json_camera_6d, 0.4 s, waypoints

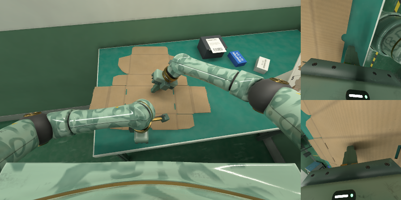R 16 -50 695, -50 43 75, 86 24 44, 0. L -31 145 590, 0 50 87, 1 87 -50, 0. Base. Camera 596, 0 -49 -87
{"right": {"position": [0.016, -0.050, 0.695], "rotation": [-0.008, -0.869, 0.495, 0.864, 0.242, 0.441], "gripper": 0.000}, "left": {"position": [-0.031, 0.145, 0.590], "rotation": [1.000, -0.011, 0.004, 0.011, 0.868, -0.497], "gripper": 0.000}, "base": [0.000, 0.000, 0.000]}

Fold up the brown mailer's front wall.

{"right": {"position": [0.016, -0.047, 0.700], "rotation": [-0.008, -0.867, 0.498, 0.867, 0.242, 0.435], "gripper": 0.000}, "left": {"position": [-0.032, 0.130, 0.597], "rotation": [1.000, -0.016, 0.007, 0.017, 0.869, -0.494], "gripper": 0.000}, "base": [0.000, 0.000, 0.000]}
